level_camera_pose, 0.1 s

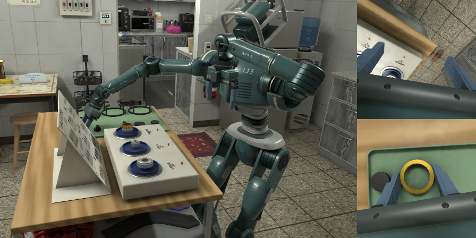R -453 612 1451, -46 85 -26, -48 1 88, 57. L 166 336 1103, 0 100 0, 62 0 -79, 110. Base. Camera 632, 1 35 94, 100 -4 0
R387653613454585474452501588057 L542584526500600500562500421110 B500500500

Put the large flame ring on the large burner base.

R387652613454585474452501588048
